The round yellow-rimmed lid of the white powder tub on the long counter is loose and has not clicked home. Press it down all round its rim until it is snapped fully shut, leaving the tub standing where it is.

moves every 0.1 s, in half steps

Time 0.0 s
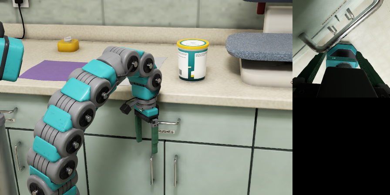C523 R496664532500600500557500418080e461592484

R500498497
R497496491503500497500
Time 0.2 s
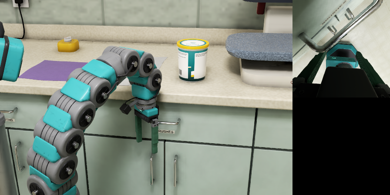C523 R496664532500600500557500418080e461592484

R492492483509500492500
R488480473514500486500
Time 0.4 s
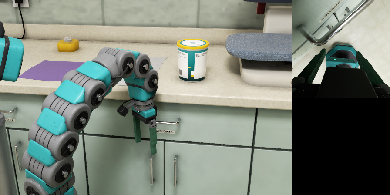C523 R495663530505600504557501418080e458591480

R484468466519502482500
R485454464520502478500
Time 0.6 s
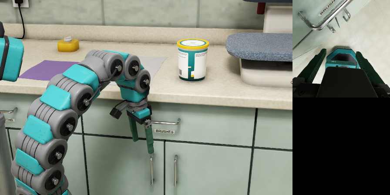C523 R493659526512599512557503418080e451591472

R488438467523500475500
R489424474522498473500
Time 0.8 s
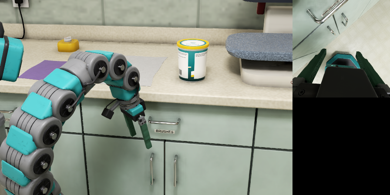C523 R492651523522595520557504418080e443591462

R493412482522498473500
R502404493522498473500
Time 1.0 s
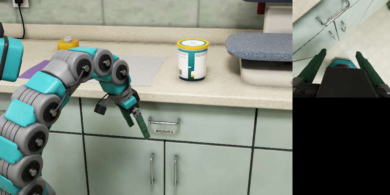C523 R491641521532590529558505419080e435591455

R511400503520496475500
R520398514517494475500
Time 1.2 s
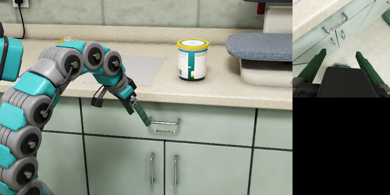C523 R492629522540585536560505420080e431590452

R527398524516494476500
R535406536514494480500
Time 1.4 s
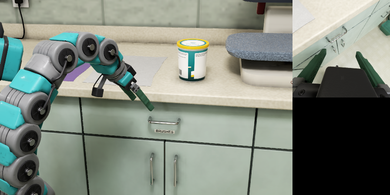C523 R495618524546579541562504422080e430589452

R545412549513494482500
R550426560512492483500
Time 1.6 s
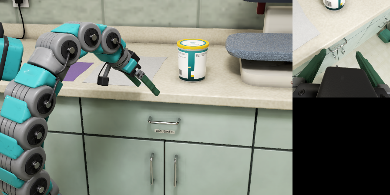C523 R500609530549574545565504424080e432586455

R554434567512492483500
R557448576509492486500
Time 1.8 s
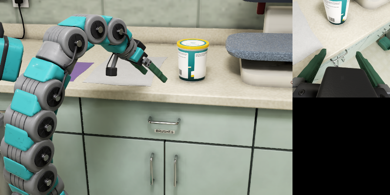C523 R505601538552570550567503426080e436585461

R557460581507492487500
R555476580506492489500
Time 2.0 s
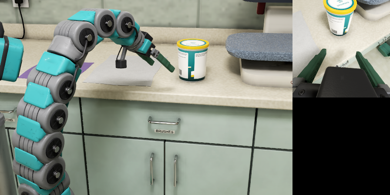C523 R511597547553567552570501428080e442583468

R548486573504492493500
R540494561503494494500
